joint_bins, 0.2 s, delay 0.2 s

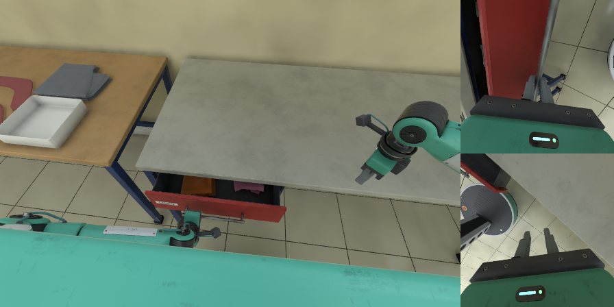R joints 44 67 -50 125 75 -97 2, 446 -341 964, 0 0 -100, 75 -66 0, 29. L joints 23 43 -91 116 -19 -73 5, 375 152 690, 65 -3 -76, -76 2 -65, 12. Torso joints 689. Base. Head 6 54. Camera 125 6 1470, 58 6 -81, 10 -100 0

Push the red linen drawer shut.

128 128 128 128 128 128 128 67 132 127 131 124 133 132 125 13 128 128 128 128 128 128
